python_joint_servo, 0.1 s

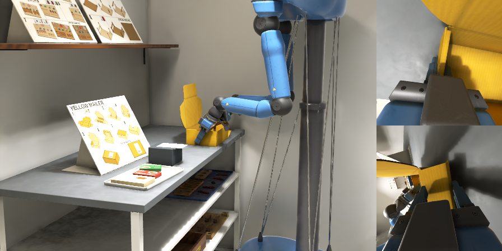R joints 21 -12 100 59 -86 -13, 416 -143 61, 36 78 -52, 0 -56 -83, 64. L joints -17 -19 114 -10 -66 19, 416 147 26, 51 1 -86, 0 -100 0, 13. Torso joints 782. Base. Camera -305 2378 492, 32 -93 -16, -94 -33 0
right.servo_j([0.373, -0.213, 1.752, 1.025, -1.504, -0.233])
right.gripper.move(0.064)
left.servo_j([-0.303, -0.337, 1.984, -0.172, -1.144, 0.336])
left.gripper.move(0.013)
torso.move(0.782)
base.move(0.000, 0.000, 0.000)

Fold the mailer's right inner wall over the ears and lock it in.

right.servo_j([0.369, -0.212, 1.753, 1.026, -1.501, -0.228])
left.servo_j([-0.309, -0.345, 1.970, -0.187, -1.095, 0.355])
left.gripper.move(0.004)
